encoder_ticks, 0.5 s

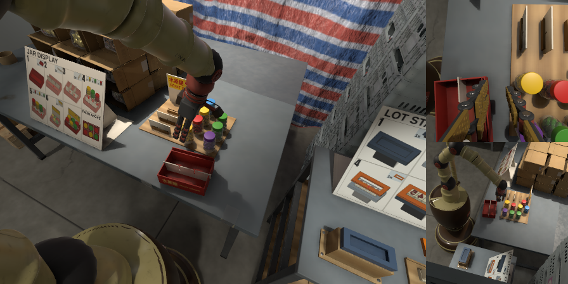R joints -3 -6 38 97 21 57 -112, 489 104 130, -8 29 -95, 97 22 -1, 30. Torso joints 54. Base. Camera 136 -225 632, 57 33 -76, 54 -84 4
2017,1981,2480,3151,2283,2691,769,30,54,0,0,2048

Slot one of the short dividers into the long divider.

1897,2108,2444,3019,2275,2680,933,30,54,0,0,2048
